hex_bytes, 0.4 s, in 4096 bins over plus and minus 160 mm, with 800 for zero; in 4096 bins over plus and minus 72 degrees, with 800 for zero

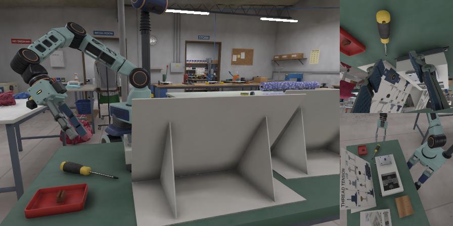R -305 191 647, 59 79 -16, 2 19 98, 58. Base. Camera 318, 0 20 98, 100 0 0

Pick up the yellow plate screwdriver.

B8674865E81C7579C1953800800800
